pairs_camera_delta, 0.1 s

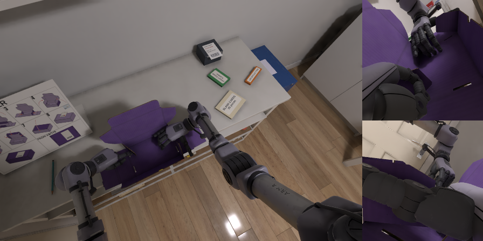R -61 121 872, -39 61 69, -82 12 -56, 61, tips 122 8 46, 24 84 127, 5 84 124, -14 81 121, -41 106 100. L -284 191 812, 14 28 95, -69 72 -11, 0, tips 33 -78 95, 26 -110 121, 5 -40 64, -11 -37 58, -27 -36 54. Base. Camera 1662, 0 -42 -91

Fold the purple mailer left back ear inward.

R: position x=+2 y=+9 z=+5 rotation rx=-2.1 ry=+1.1 rz=-0.8 grip=-1 thumb thumb_x=+0 thumb_y=-1 thumb_z=+1 index index_x=+0 index_y=+0 index_z=+0 middle middle_x=+0 middle_y=-1 middle_z=+0 ring ring_x=+0 ring_y=-1 ring_z=+0 little little_x=+0 little_y=+3 little_z=-3 | L: position x=-26 y=+22 z=-10 rotation rx=-0.1 ry=+0.1 rz=+0.0 thumb thumb_x=+0 thumb_y=+0 thumb_z=+0 index index_x=+0 index_y=+0 index_z=+0 middle middle_x=+0 middle_y=+0 middle_z=+0 ring ring_x=+0 ring_y=+0 ring_z=+0 little little_x=+0 little_y=+0 little_z=+0 | base forward=+0 left=+0 turn_left=+0.0
